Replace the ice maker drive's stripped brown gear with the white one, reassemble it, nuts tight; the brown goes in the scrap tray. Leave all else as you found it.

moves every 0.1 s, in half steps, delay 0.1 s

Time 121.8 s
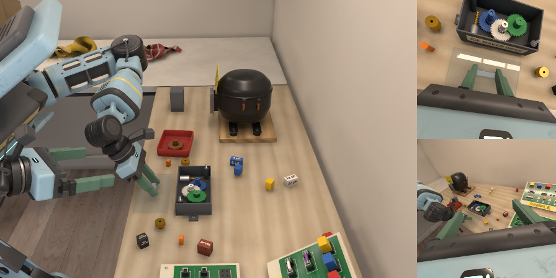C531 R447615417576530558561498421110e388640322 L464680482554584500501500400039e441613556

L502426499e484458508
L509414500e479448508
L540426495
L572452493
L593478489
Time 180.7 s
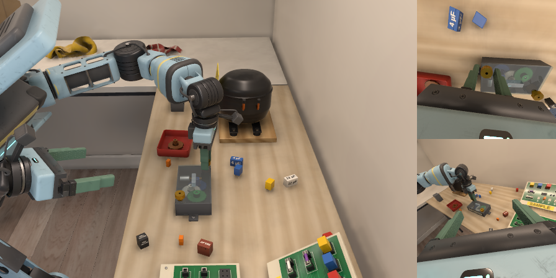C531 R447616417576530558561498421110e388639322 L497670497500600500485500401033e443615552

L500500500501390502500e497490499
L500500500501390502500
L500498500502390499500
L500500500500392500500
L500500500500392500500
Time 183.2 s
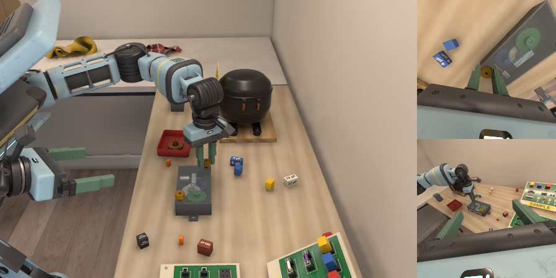C531 R447616417576530558561498421110e387639322 L498670496500600500409500458024e444617552

L499502503500608500500
L499502503500610500500
L501502502500610500500e500500500
L501502502500610500500
L501502502500608500500
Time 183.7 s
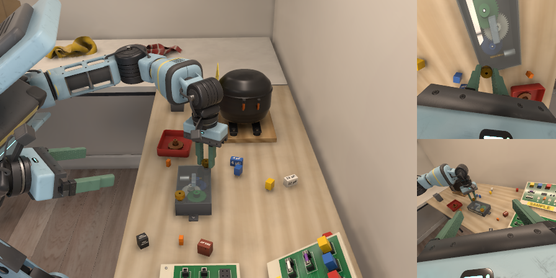C531 R447615417576529558561498421110e388639322 L497670496500600500417500555024e444618552

L501502502500610500500
L501502502500608500500
L501502502500608500500e500498500
L501502502500610500500
L501502502500610500500
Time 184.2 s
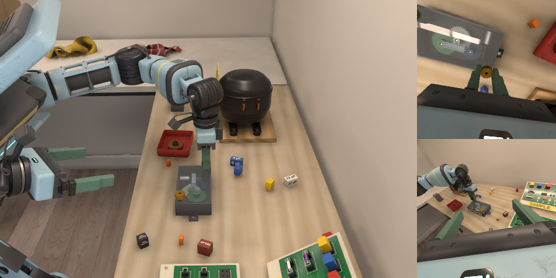C531 R447615417576529558561498421110e387639322 L497670496500600500505500600024e444619552

L501502502500602500500
L501502502500564500500
L501502502500522500500
hold
hold
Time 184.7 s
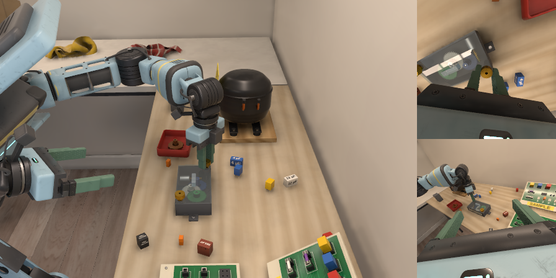C531 R447615417576529558561498421110e387639322 L497670497500600500560500580024e444620552

L501502502500454500510
L501500502500408500509
L500500500500390500500e500494500
L499498498500390500500
L499498498500392500500
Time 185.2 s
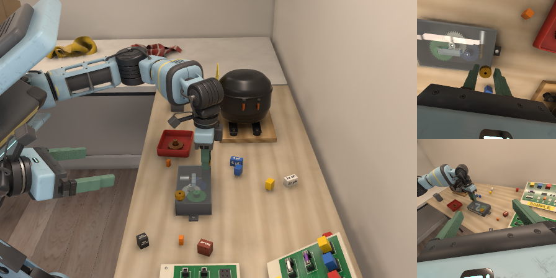C531 R447616417576530558561498421110e388639322 L498671497500600500500500600033e444619552

L500498500500390500500
L500500500500390500500e498488501
L500500500500390500500
L501500497500390500500
L500502500500392500500
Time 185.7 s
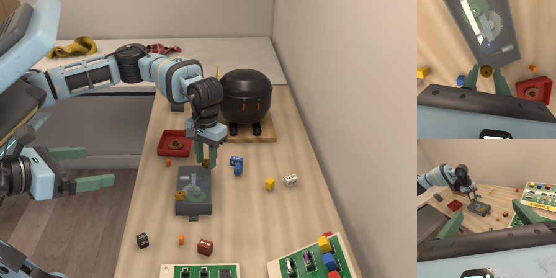C531 R447615417576529558561498421110e388639322 L498670497500600500414500551033e444617552

L500500500500390500500
L500500500500390500500
L500500500501392502500e500492500
L500500500501390502500
L500500500502390499500
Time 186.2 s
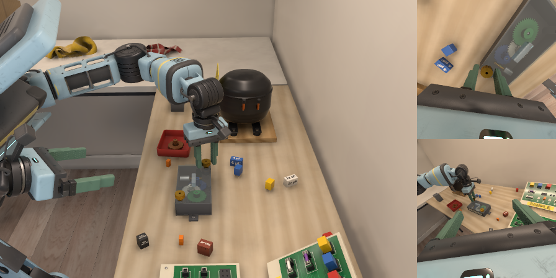C531 R447616417576530558561498421110e387639322 L498670497500600500412500453033e444617552

L500500500502390499500
L500500500500392500500e496492502
L500500500500390500500
L500500500500390500500
L500500500500392500500
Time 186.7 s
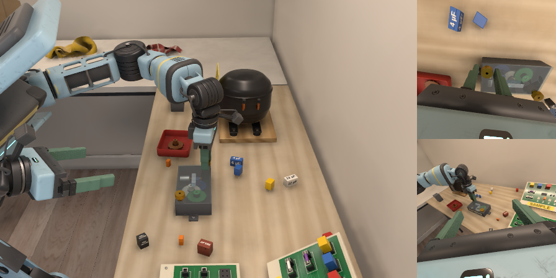C531 R447615417576529558561498421110e387639322 L498670497500600500485500401033e443615552

L500500500500390500500e499490498
L500500500501390502500
L500500500501390502500
L500500500500392500500
L500500500502392499500
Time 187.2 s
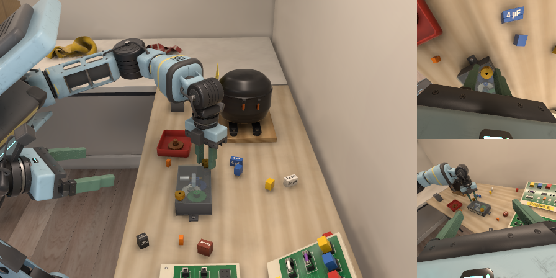C531 R447615417576530558561498421110e388639322 L498670497500600500583500444033e443614551

L500500500502390499500e497488499
L499500498500392500500
L500500500500406500488
L500500500500482500500
L500500500500562500500
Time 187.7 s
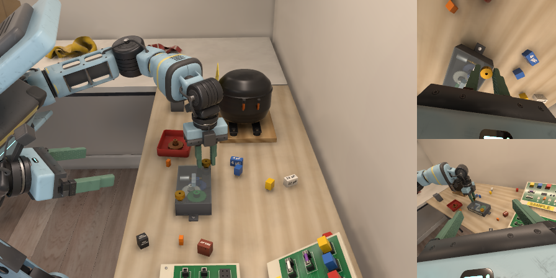C531 R447615417576529558561498421110e387639322 L497670497500600500596500528028e443612551

L500500500498602501500
L500500500498610501500e502504499
L500500500500610500495
L499500498500608500500
L499500498500608500500
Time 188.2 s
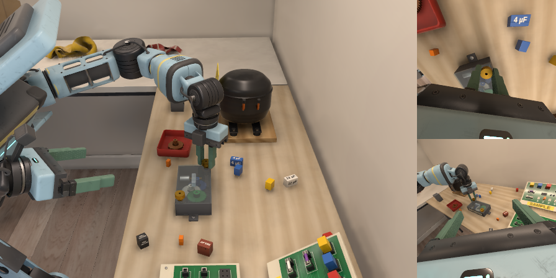C531 R447616417576530558561498421110e388639322 L498670497500600500580500440024e443613551

L498500501500610500500
L498500501500612500500e499504503
L498500501500610500500
L498500501498610501500
L498500501498608501500
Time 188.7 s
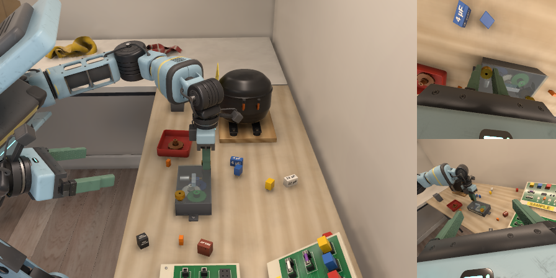C531 R447615417576529558561498421110e387639322 L498671496500600500490500400024e444615551

L498500501498608501500e500504504
L498500501500608500500
L499500503500610500500
L499500503498610501500
L499500503498610501500e499500503
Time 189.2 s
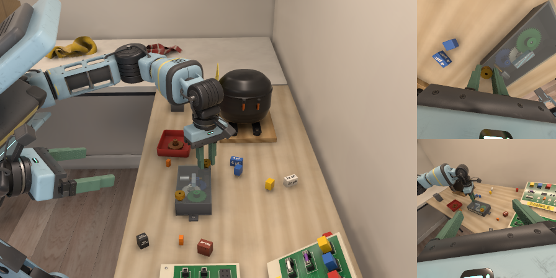C531 R447616417576530558561498421110e387639322 L498671496500600500415500448024e444617551

L499500503500608500500
L499500503500610500500
L500500504500610500500
L502500504500610500500
L502500504500608500500
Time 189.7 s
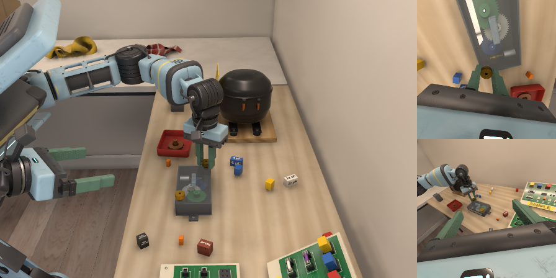C531 R447615417576529558561498421110e387639322 L497671496500600500417500555024e444618552

L502500504499608498500e499496503
L502500504499608498500
L501500502500610500500
L503500501500608500500
L503500501500610500500
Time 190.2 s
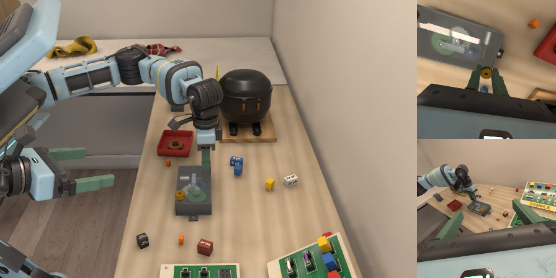C531 R447615417576530558561498421110e387639322 L497671496500600500504500600024e444619552

L503500501498602501500
L503500501498562501500
L503500501500524500500
hold
hold
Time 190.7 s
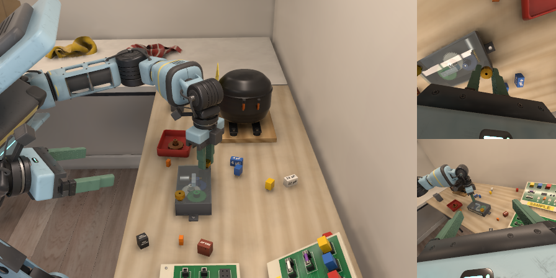C531 R447615417576529558561498421110e387639322 L497671497500600500560500580024e444620552

L502498499500454500510
L502498499500410500509e498490501
L502498499500392500500
L500500500500392500500
L498500501500394500500
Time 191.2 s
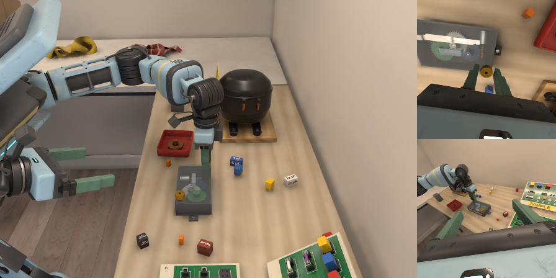C531 R447616417576530558561498421110e388639322 L498670496500600500501500600033e444619552

L500500500500394500500
L500500500500394500500e500494500
L500500500500394500500
L500500500500392500500
L500500500500394500500
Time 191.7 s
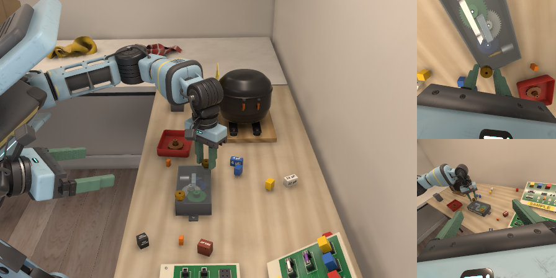C531 R447616417576530558561498421110e388639322 L498670497500600500416500555033e444618552

L500500500501394502500e501488497
L500500500501394502500
L500500500500394500500
L500502500502394499500
L500500500502394499500
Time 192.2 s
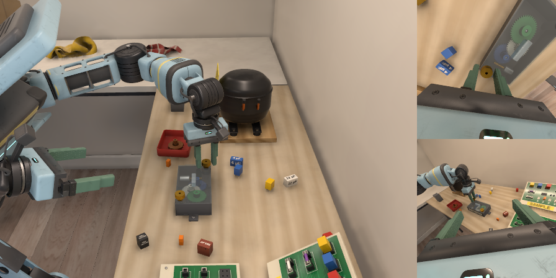C531 R447615417576530558561498421110e388639322 L498670497500600500409500459033e444617552

L500498500500394500500
L500500500500394500500e496492502
L500500500500398500500
L500500500500424500500
L500502500500450500500
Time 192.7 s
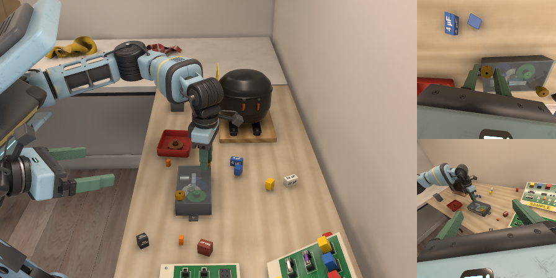C531 R447615417576529558561498421110e387639322 L498670497500600500481500402033e443615552

L500500500500462500500
L500500500500464500500
L500500500500466500500
L500500500500466500500
L500500500500466500500
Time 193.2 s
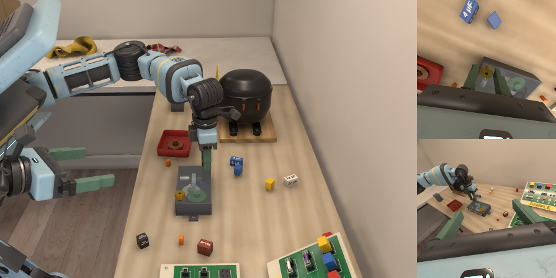C531 R447616417576530558561498421110e387639322 L498670497500600500514500401033e443615552

L500500500500466500500
L500500500501464502500e497492499
L500500500501464502500
L500498500500466500500
L500500500500462500500
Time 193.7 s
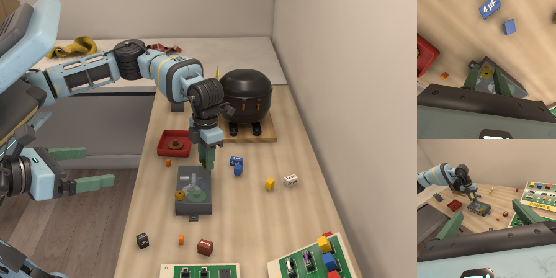C531 R447615417576530558561498421110e387639322 L498670497500600500549500413033e443614551

L500500500500436500500
L499500498500408500500
L499500498500396500500
L500500500500396500500e497486499
L501500502500394500500
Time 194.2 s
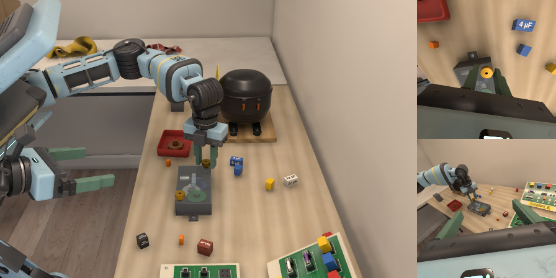C531 R447616417576530558561498421110e387639322 L498670496500600500595500469033e443614551

L500500500501408502486
L500500500501482502500
L500500500500562500500
L500500500499600498500
L500500500500606500493
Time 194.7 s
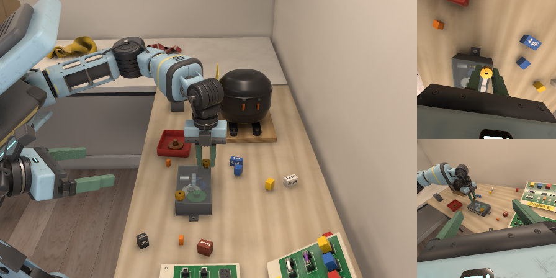C531 R447615417576530558561498421110e388639322 L498670497500600500600500494025e443612551

L500500500500608500504
L500500500500606500500e500502500
L500500500500606500500
L500500500500602500500
L498500501500578500500
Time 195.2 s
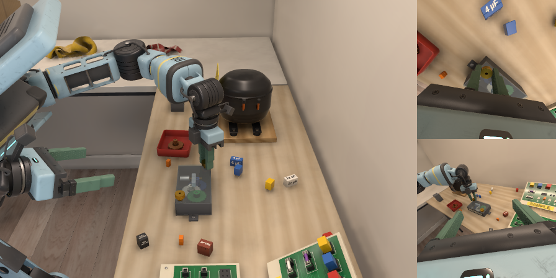C531 R447615417576530558561498421110e388639322 L498671497500600500540500409025e443614551

L498500501500550500500
L498498501498538501500
L498498501498536501500
L498498501500534500500
L498498501500534500500
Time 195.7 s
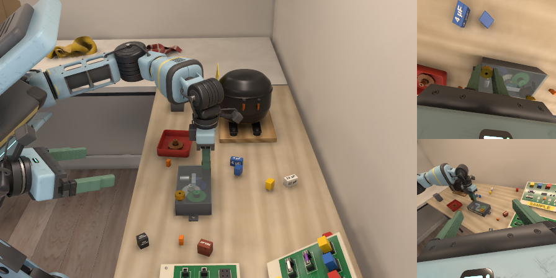C531 R447616417576530558561498421110e388639322 L498671496500600500495500400025e444616551

L498498501500534500500
L498498501500534500500e498496501
L498498501500534500500
L498498501500536500500
L498498501500536500500
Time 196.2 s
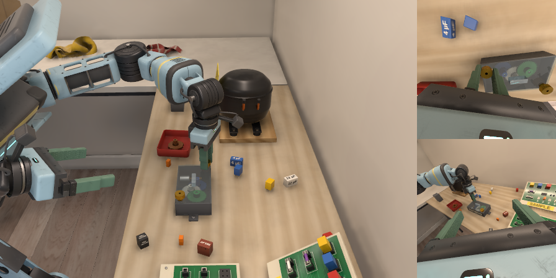C531 R447616417576530558561498421110e388639322 L498671496500600500463500407025e444616551

L498498501500540500500
L498498501500564500500
L499498503498590501500
L499498503498604501500e499500503
L499498503500606500500
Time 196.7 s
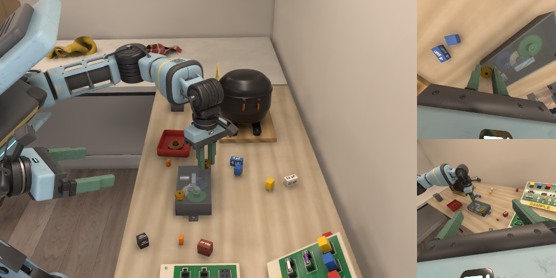C531 R447616417576530558561498421110e388639322 L498671496500600500416500445025e444617551

L499498503500606500500
L501498502500606500500
L500498500500606500500
L500500500500500500500
hold
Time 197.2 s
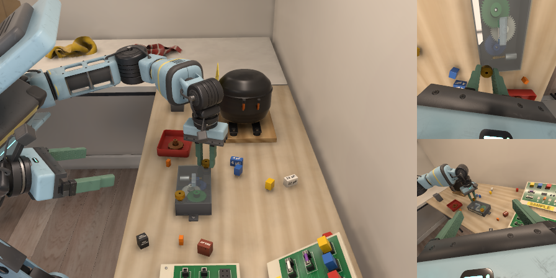C531 R447616417576530558561498421110e387639322 L498671497500600501405500531025e444618552

hold
hold
hold
L500500500500504500500
L500500500500534500500
L500500500500568500500
